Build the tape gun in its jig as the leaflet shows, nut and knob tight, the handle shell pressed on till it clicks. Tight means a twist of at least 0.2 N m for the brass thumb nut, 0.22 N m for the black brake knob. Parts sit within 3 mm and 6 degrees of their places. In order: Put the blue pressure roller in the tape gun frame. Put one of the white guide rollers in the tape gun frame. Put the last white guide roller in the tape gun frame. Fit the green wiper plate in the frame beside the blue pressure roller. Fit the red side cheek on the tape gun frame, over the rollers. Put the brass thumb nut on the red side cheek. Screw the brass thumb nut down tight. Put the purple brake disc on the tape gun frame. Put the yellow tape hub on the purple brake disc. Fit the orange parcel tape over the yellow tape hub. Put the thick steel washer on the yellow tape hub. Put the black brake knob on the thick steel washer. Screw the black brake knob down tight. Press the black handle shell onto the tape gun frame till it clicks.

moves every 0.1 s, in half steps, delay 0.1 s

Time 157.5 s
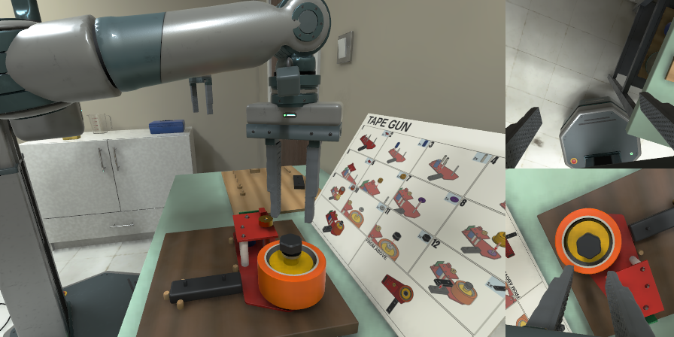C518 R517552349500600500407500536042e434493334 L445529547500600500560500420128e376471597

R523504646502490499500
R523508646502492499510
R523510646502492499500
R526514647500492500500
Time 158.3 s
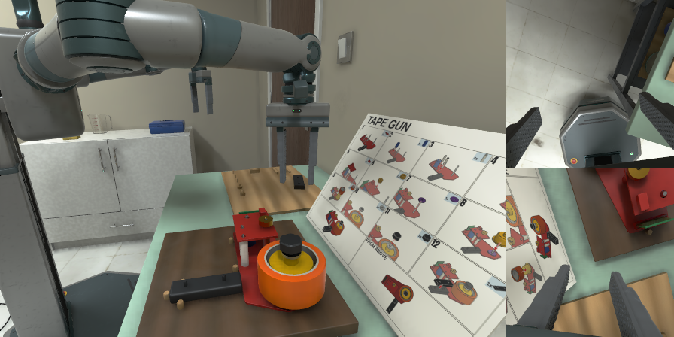C518 R526556396500600500403500526052e455480352 L445529547500600500560500420128e376471597

R524522644500492500500
R525522645500492500500
R525524645500490500500e572480618
R525528645502490499500e568486623
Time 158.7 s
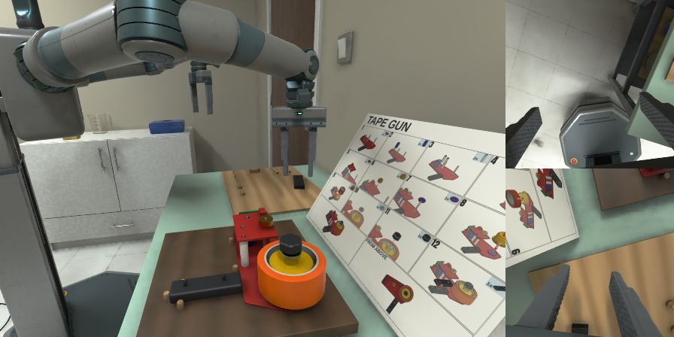C518 R531560420500600500402500521052e467476369 L445529547500600500560500420128e376471597

R524532644502490499500
R523534642502490499500
R524540637502492499500
R523546631502492499500
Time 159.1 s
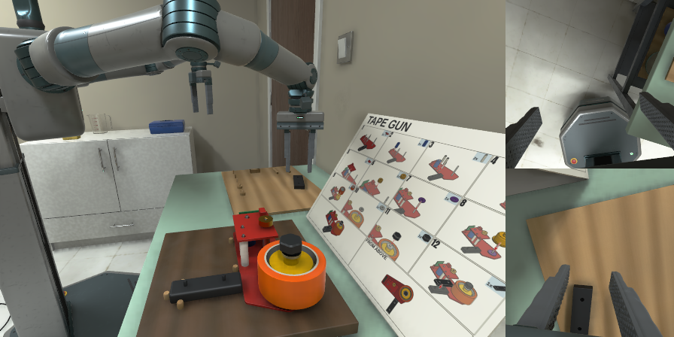C518 R535566443500600500401500515052e476476389 L445529547500600500560500420128e376471597

R518550607501492497500
R511546579
R505530547
R501514521
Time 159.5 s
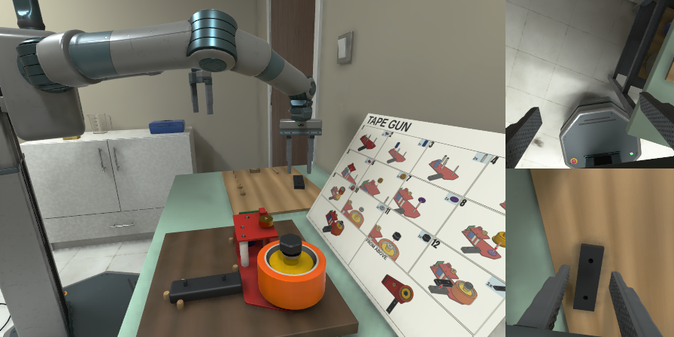C518 R539574460500600500401500512052e480480403 L445529547500600500560500420128e376471597

hold
hold
R498496501500500500500
hold
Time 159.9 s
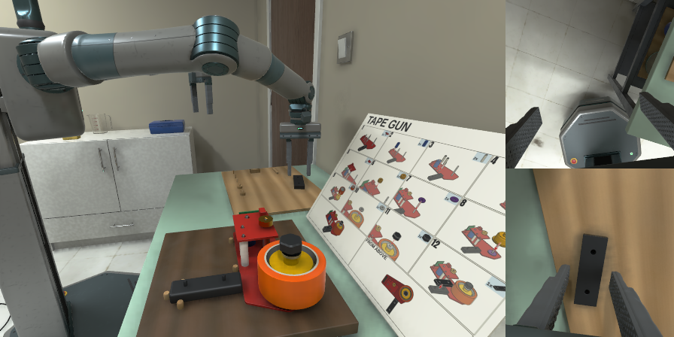C518 R539575462500600500401500511052e480480404 L445529547500600500560500420128e376471597

hold
hold
R496514500
R496530500
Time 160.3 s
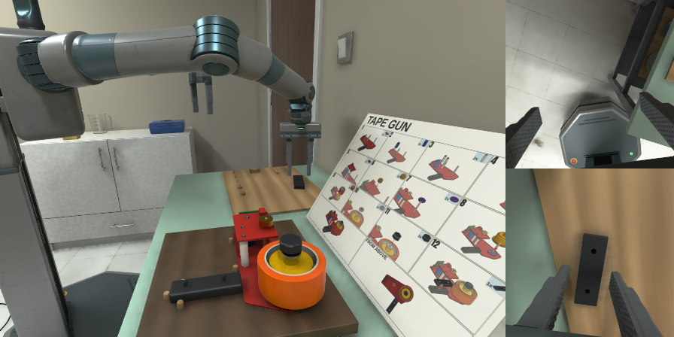C518 R539576462500600500401500511052e480481405 L445529547500600500560500420128e376471597

R496540500
R496538502
R496526502
hold
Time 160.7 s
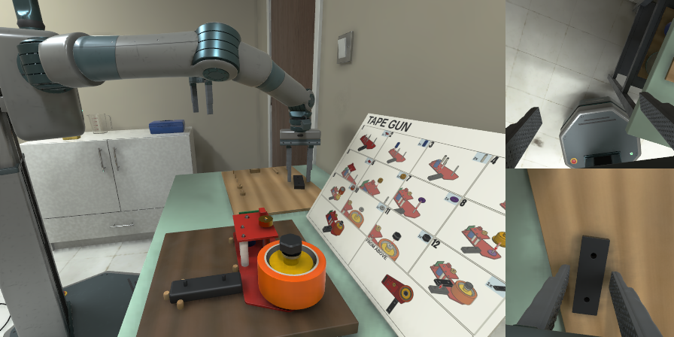C518 R539582462500600500401500511052e481484406 L445529547500600500560500420128e376471597

hold
R496498500500500500470
hold
hold
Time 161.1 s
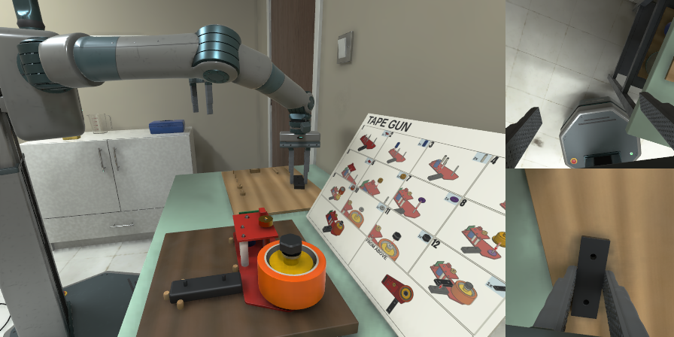C518 R539583462500600500401500511033e481484406 L445529547500600500560500420128e376471597

hold
R497494499500498500500
R490480489500492500500
R481462474500482500500
R461444446500470500500
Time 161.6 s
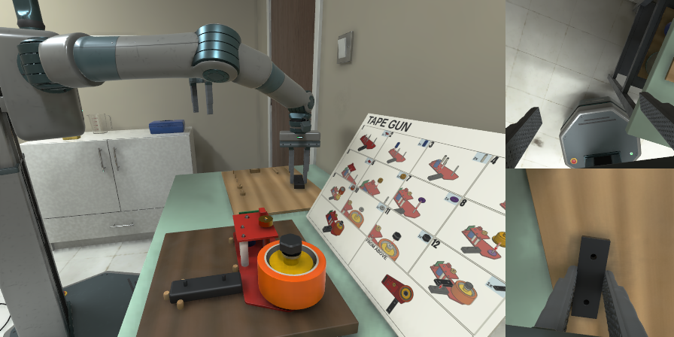C518 R538581461500600500400500507033e480483403 L445529547500600500560500420128e376471597

R446436419500462500500e472460400
R433438401500456500500
R429444392500454500500
R424450388499452503500
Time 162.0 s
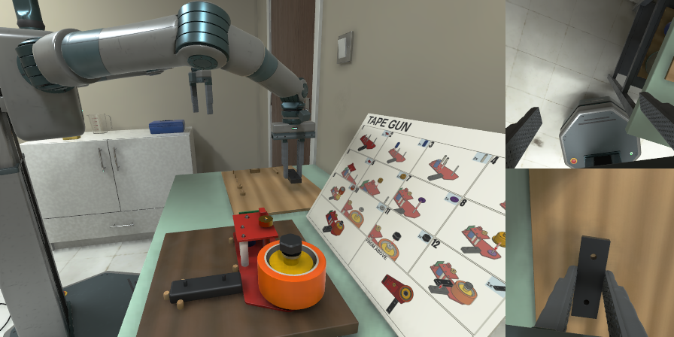C518 R529571446501600500401501485033e474477384 L445528547500600500560500420128e376471597

R425454385499452503500
R424458383499452503500
R424460383498452501500
R423462381498452501500
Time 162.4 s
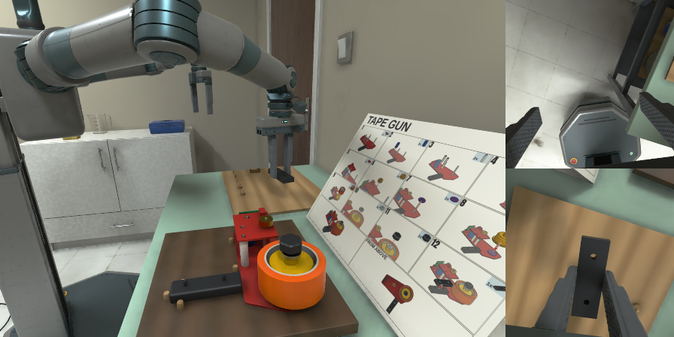C518 R517564427500600500409501459033e463478363 L445529547500600500560500420128e376471597

R423466381498452501500
R425468381498452501500
R427470380500450500500
R426474378501452502500
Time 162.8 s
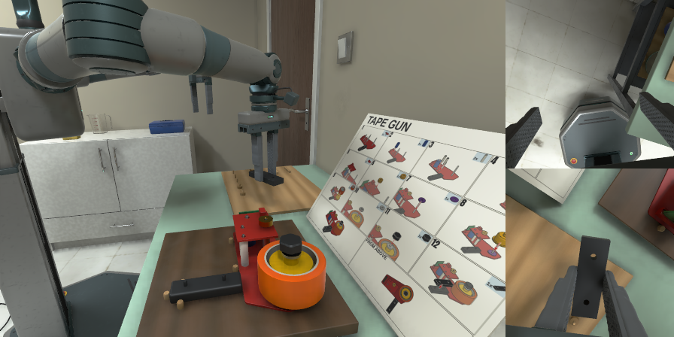C518 R505559408501600500424501435033e447485344 L445529547500600500560500420128e376471597

R428476377499452503500e396556421
R428478377498452501500e397562432
R430480376498452501500
R432484375498452501500
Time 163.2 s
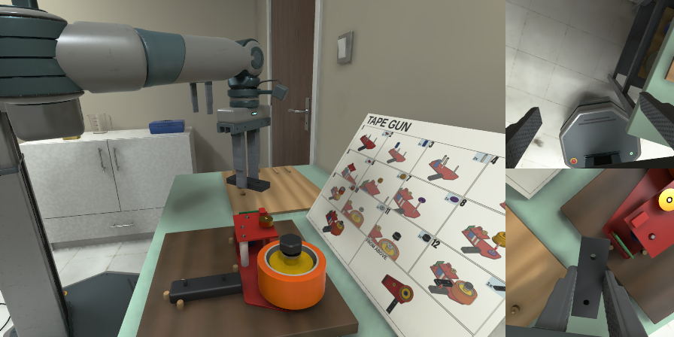C518 R494556387501600501444501417033e429495331 L445529547500600500560500420128e376471597

R432488375498452501500
R432492373498452501500e393526456
R436498371498452501500e394506460
R441502368498452501500e396490463
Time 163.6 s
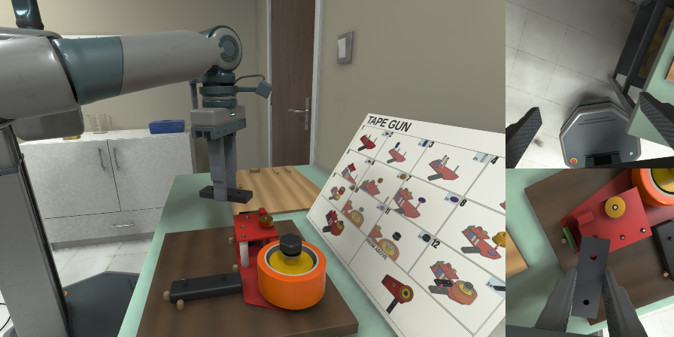C518 R484555367500600500469501405033e411500324 L445529547500600500560500420128e376471597

R446510368500452500500
R458524370500452500500
R469538375500452500500
R492558395497454499500e466508494
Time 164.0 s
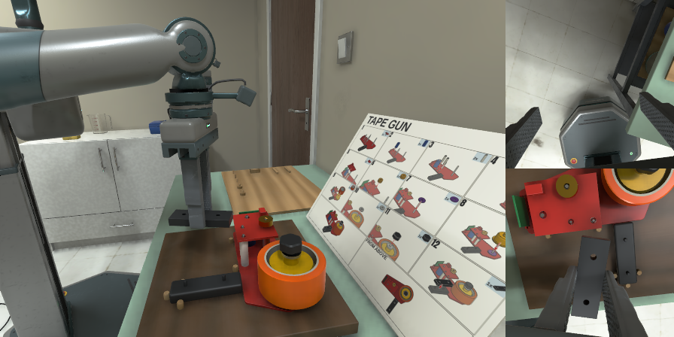C518 R477558346500600501495501400033e396499319 L445529547500600500560500420128e376471597

R510568420497460499500e491512500
R521562452497470499500
R520544477499480498500
R512524492
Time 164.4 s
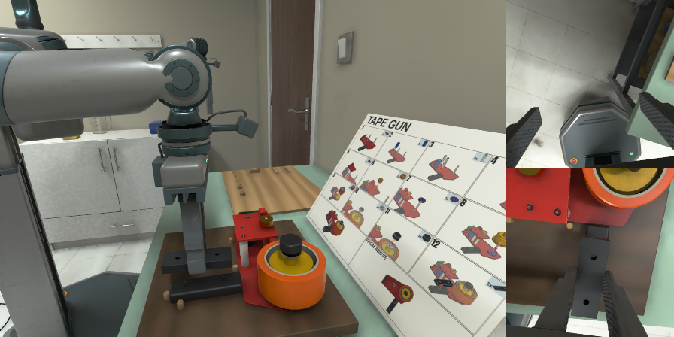C518 R479569335499600500514501401033e395501319 L445529547500600500560500420128e376471597

R503508496
hold
hold
hold
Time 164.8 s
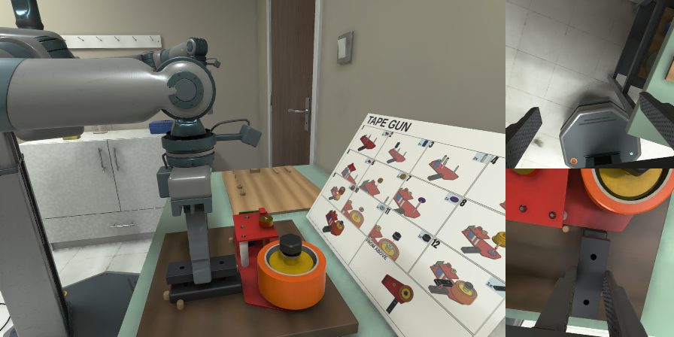C518 R480570335500600500516500401033e396501319 L445529547500600500560500420128e376471597

R501502502498502501500
R502506504
R502508504
R499508503
R498510501
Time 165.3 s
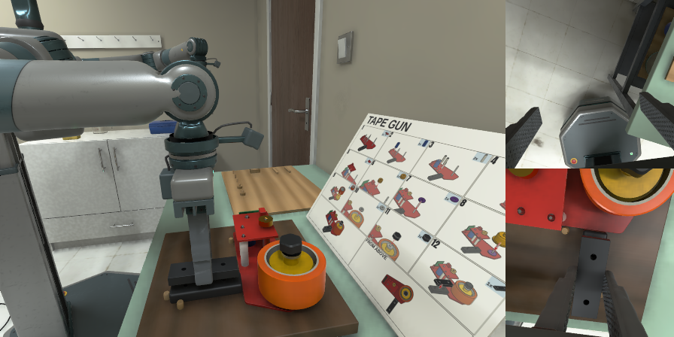C518 R480571335500600500515500401033e397501320 L445529547500600500560500420128e376471597

R496512502
R498514501
R498514501
R498518501
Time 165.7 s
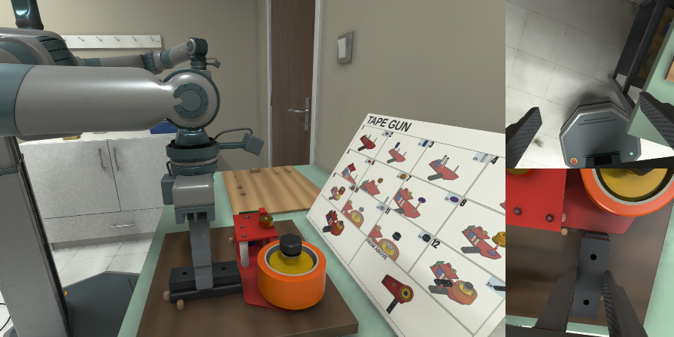C518 R480574335500600499515500401033e397501320 L445529547500600500560500420128e376471597

R498518501
R498520501
R498526501e504512503
R498530501
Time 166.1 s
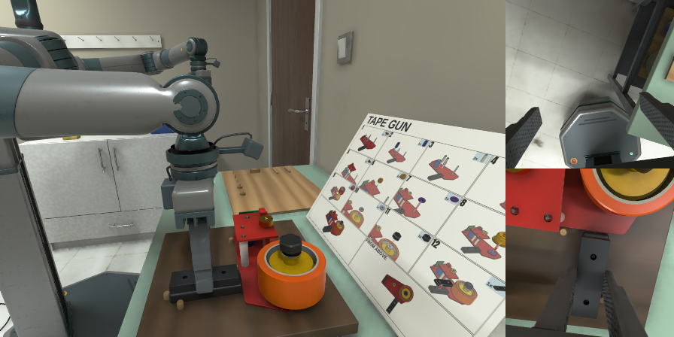C518 R480575335500600499515499401033e397501320 L444528547500600500560500420128e377471597

R498534501
hold
R498536501
hold
